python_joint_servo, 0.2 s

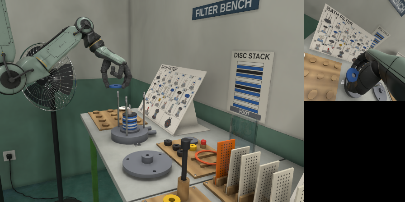R joints -56 -2 129 -25 -98 35, 373 307 193, -1 1 -100, 98 18 0, 48, tips 20 22 149, 31 89 150, 8 90 150, -14 52 68. Torso joints 769. Base. Camera 657 -651 353, -13 97 -23, 99 13 1
arm.servo_j([-0.978, -0.039, 2.256, -0.440, -1.715, 0.619])
arm.gripper.move(0.048)
arm.move_thumb(0.020, 0.022, 0.149)
arm.move_index(0.031, 0.089, 0.150)
arm.move_middle(0.008, 0.090, 0.150)
arm.move_ring(-0.014, 0.052, 0.068)
torso.move(0.769)
base.move(0.000, 0.000, 0.000)

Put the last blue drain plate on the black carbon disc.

arm.servo_j([-0.865, -0.013, 2.296, -0.437, -1.764, 0.557])
arm.gripper.move(0.034)
arm.move_thumb(0.021, 0.035, 0.147)
arm.move_index(0.030, 0.083, 0.149)
arm.move_middle(0.008, 0.083, 0.148)
arm.move_ring(-0.014, 0.051, 0.068)
